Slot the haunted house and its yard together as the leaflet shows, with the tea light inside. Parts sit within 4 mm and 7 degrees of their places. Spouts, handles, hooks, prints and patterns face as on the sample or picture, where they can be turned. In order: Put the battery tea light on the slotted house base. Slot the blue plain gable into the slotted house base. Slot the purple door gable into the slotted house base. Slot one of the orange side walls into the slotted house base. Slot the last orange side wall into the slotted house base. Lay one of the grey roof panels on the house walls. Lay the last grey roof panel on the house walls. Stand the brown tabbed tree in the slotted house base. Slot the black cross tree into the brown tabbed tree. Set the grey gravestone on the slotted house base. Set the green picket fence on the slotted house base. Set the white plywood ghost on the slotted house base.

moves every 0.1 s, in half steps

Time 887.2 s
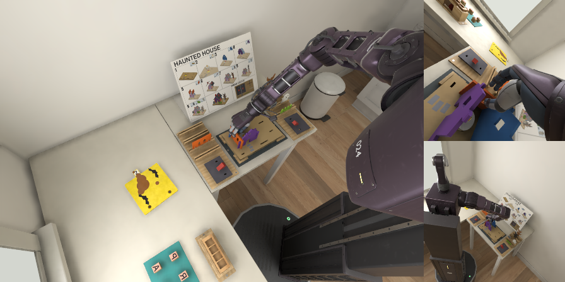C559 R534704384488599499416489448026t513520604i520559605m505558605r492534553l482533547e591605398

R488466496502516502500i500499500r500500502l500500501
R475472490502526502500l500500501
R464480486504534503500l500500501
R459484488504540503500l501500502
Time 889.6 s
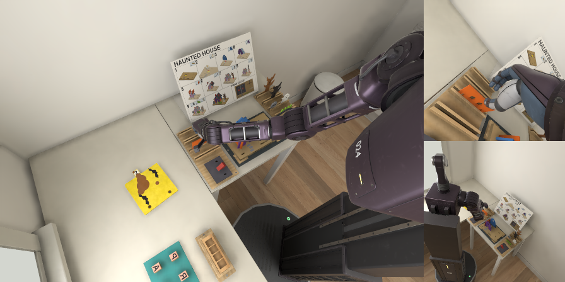C559 R495701378506599516444490582025t513521604i520558605m505558605r492534555l482533550e569637349

R502516500
R502510500
hold
hold
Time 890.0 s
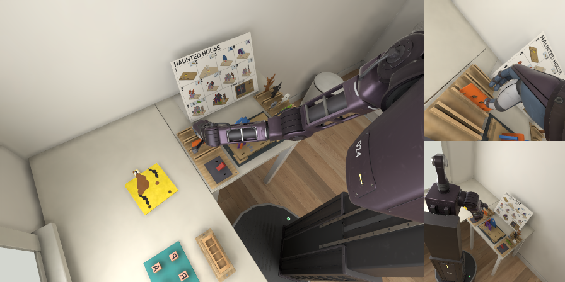C559 R495704378507599515446491584025t513521604i520558605m505558605r492534555l482533550e568636349

R500500498
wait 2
R502508498t500504500i500496500m500495500
R502520498502500500500
R504530501i500495500m500495500
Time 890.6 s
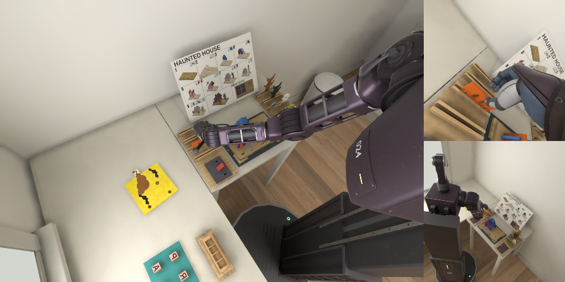C559 R495707379507598516446490584018t513524604i520555605m505554605r492534555l482533550e567636348

R504532501t500503500i500495500m500495500
R502526502t500503500i500495500m500495500
R502518502t500503500i500495500m500495500
Rt500503500i500495500m500495500
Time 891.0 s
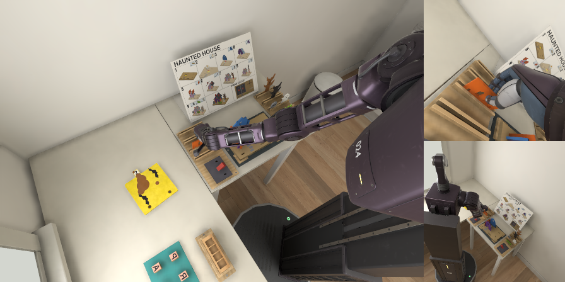C559 R496711379507598516446490584009t513527604i520549605m505548605r492534555l482533550e564635347

Rt500503500i500495500m500495500
Rt500504500i500495500m500495500
Rt500504500i500495500m500496500
Rt500501500i499499500m500499500
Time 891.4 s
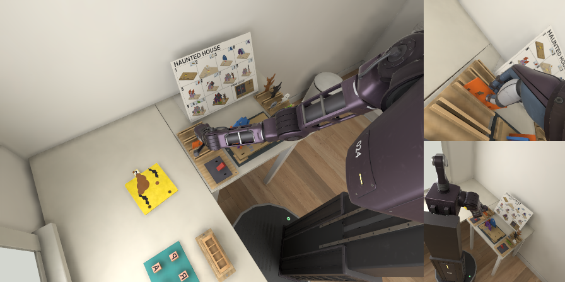C559 R496711379507598516446490584003t513529605i521544606m505544606r492534555l482533550e563635347

R500500498t501515494i498493496m499493495r500500499l500500499
Rt504529485i496487492m499486491r500500497l500500498
Rt505536478i495482490m499482488
Rl500500498
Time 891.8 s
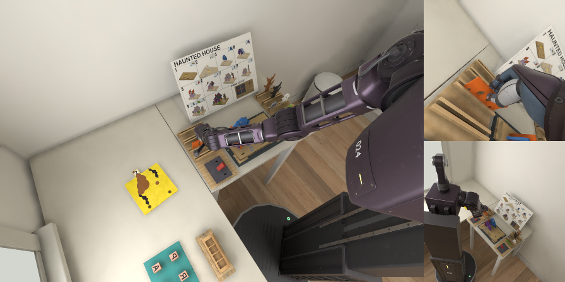C559 R496712379507598516446490584000t513532603i520544605m504544605r492534553l482533548e563635347

Ri495482490m499482488r500500498l500500498
Rr500500498
R500496498i495481490r500500498l501501498
R500490498
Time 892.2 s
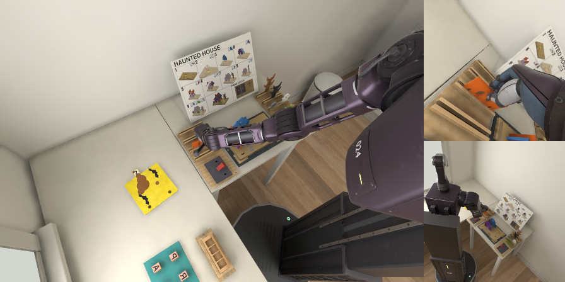C559 R495711379507598516446490584000t513532603i520544605m505544605r492534551l482534545e563635347

R502480498r500500498l500501498
R502468498
R506454499502496500500
R510440502502488500500r500501498l500501499
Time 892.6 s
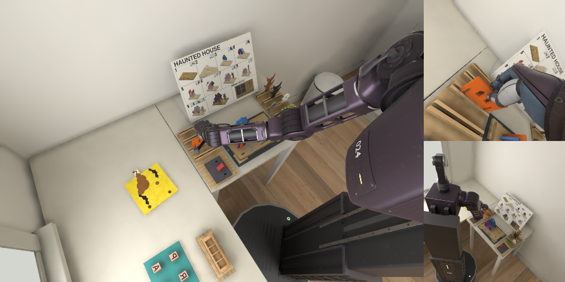C559 R496705379506598517445489583000t513533603i519544605m505544605r492534549l482535544e568637349

R524434504502478502500
R539434510502468502500
R553440512502462502500
R560444515502458502500r499501499e602484574
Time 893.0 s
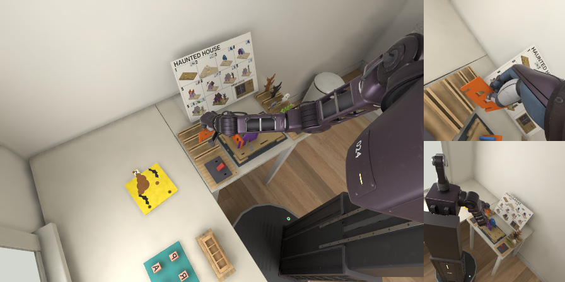C559 R502694381502598518431488571000t513533603i519544605m505544605r492535548l482535543e584638357

R564450516504458503500e603472580
R566456516504458503500
R568460516502458502500
R570460517502456500500
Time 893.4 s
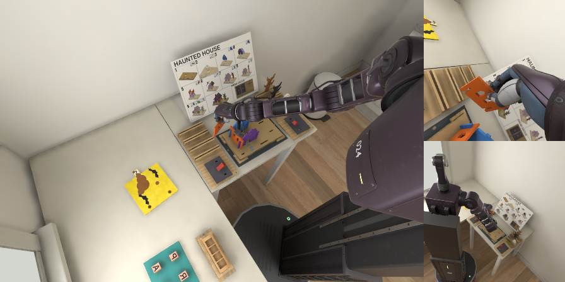C559 R516684385494598520412485546000t513533603i519544605m505544605r491535547l482535543e603631372

R570460519502456500500
R570460519502456500500
R568460518502458500500
R568460518502458498500
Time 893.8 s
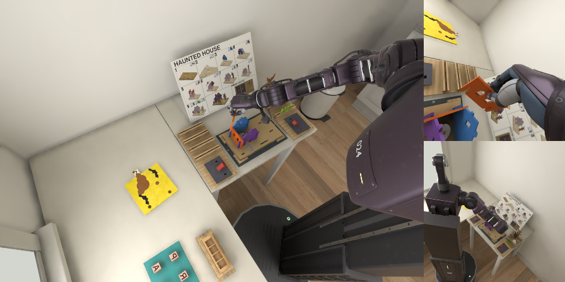C559 R528677389489598519404485522000t513533603i519544605m505544605r491535547l482535543e618615387

R570460519501458496500
R570462521501458496500
R568474518501458496500
R568494516501458496500
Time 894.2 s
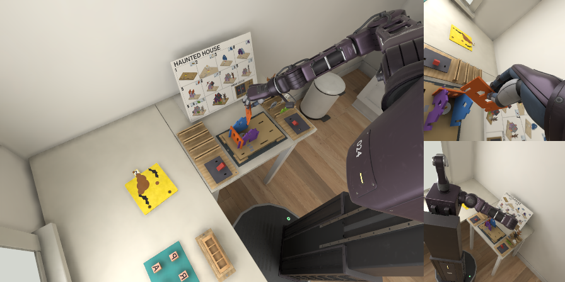C559 R543669393485598515401487490000t513533603i519544605m505544605r491535547l482535543e624591398

R562522516501458496500
R549550513501458496500
R531566509499460496500
R517572507499460496500
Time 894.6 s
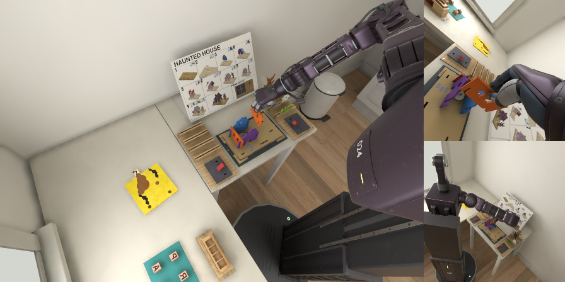C559 R552677395484598511407488466000t513533603i519544605m505544605r491535547l482535543e623587401

R508566503499464496500
R504556501501470496500
R502542498501480496500
R501528496500490498500
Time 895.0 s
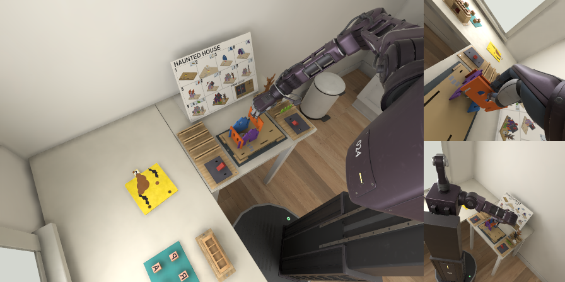C559 R553689396484598508416490447000t513533603i519544605m505544605r491535547l482535543e615593401

R501514496500496498500
R501506496
Rt504533480r500501500
hold
hold
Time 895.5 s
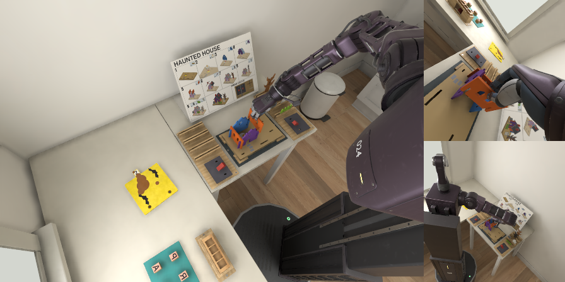C559 R553691396484598508416491446000t513533603i519544605m505544605r491536547l482535543e614595401

R494502497498498502500
R492506497495496503500
R492508497493494503500
R494506499496494501500
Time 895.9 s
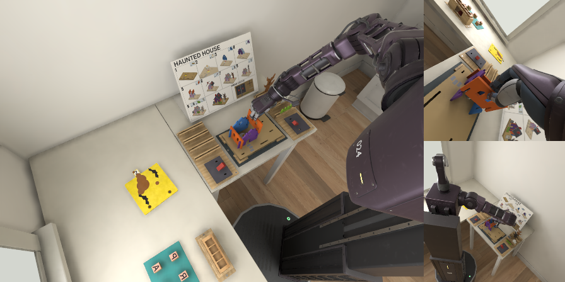C559 R552692395483598505418488445000t513533603i519544605m505544605r491536547l482535543e614597400

R496502499498496502500
hold
hold
R498500498
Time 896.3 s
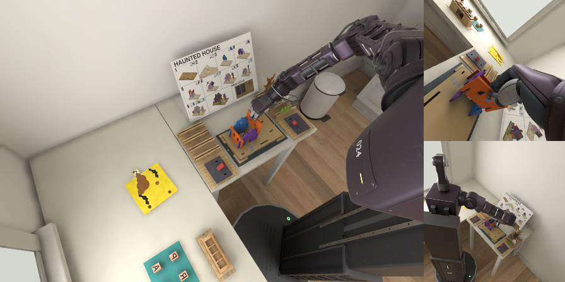C559 R552692396482598503419487443000t513533603i519544605m505544605r491536547l482535543e613597400

R498504498
R500510498500502498500
R500512498
R500512498
